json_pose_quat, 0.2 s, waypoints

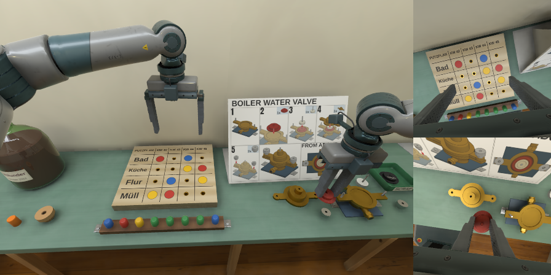R 487 -328 102, 0 1 -100, 9 -100 -1, 35. L 625 114 209, 0 0 -100, 0 -100 0, 128. Base. Camera 141 3 564, 78 4 -62, 4 -100 0
{"right": {"position": [0.487, -0.328, 0.102], "rotation": [0.004, -0.999, -0.044, 0.002], "gripper": 0.035}, "left": {"position": [0.625, 0.114, 0.209], "rotation": [0.001, -1.000, -0.001, 0.001], "gripper": 0.128}, "base": [0.000, 0.000, 0.000]}

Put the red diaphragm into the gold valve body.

{"right": {"position": [0.501, -0.396, 0.106], "rotation": [0.001, -0.999, -0.043, 0.001], "gripper": 0.025}, "left": {"position": [0.625, 0.114, 0.208], "rotation": [0.000, -1.000, 0.000, 0.001]}}
